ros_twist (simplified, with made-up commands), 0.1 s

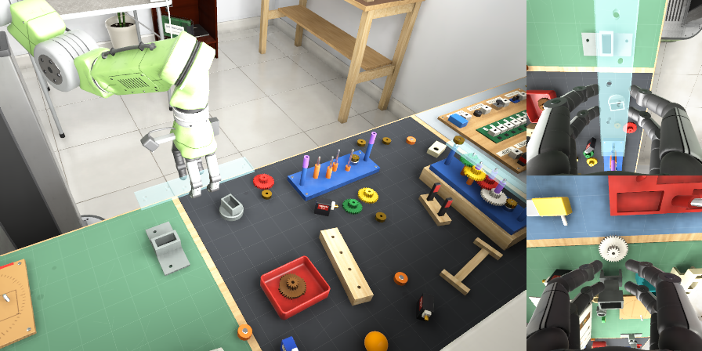R 530 -271 69, 0 27 -96, -100 1 1, 32, tips 19 -24 147, 18 24 147, -18 23 146, -18 -23 146. L 427 396 148, 0 0 -100, -100 1 0, 38, tips 19 27 146, 18 -27 146, -18 -27 145, -18 27 145. Base. Camera 954 215 688, -61 39 -69, 49 87 6

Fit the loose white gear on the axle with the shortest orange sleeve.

right_twist: {linear: {x: -0.003, y: 0.003, z: -0.009}, angular: {x: 0.00, y: 0.00, z: 0.00}}
right_gripper: {position: 0.032}
right_thumb: {thumb_x: 0.000, thumb_y: 0.000, thumb_z: 0.000}
right_index: {index_x: 0.000, index_y: 0.000, index_z: 0.000}
right_middle: {middle_x: 0.000, middle_y: 0.000, middle_z: 0.000}
right_ring: {ring_x: 0.000, ring_y: 0.000, ring_z: 0.000}
left_twist: {linear: {x: 0.000, y: 0.000, z: 0.000}, angular: {x: 0.00, y: 0.00, z: 0.00}}
left_gripper: {position: 0.023}
left_thumb: {thumb_x: 0.000, thumb_y: 0.000, thumb_z: 0.000}
left_index: {index_x: 0.000, index_y: 0.000, index_z: 0.000}
left_middle: {middle_x: 0.000, middle_y: 0.000, middle_z: 0.000}
left_ring: {ring_x: 0.000, ring_y: 0.000, ring_z: 0.000}
cmd_vel: {linear: {x: 0.000, y: 0.000}, angular: {z: 0.00}}
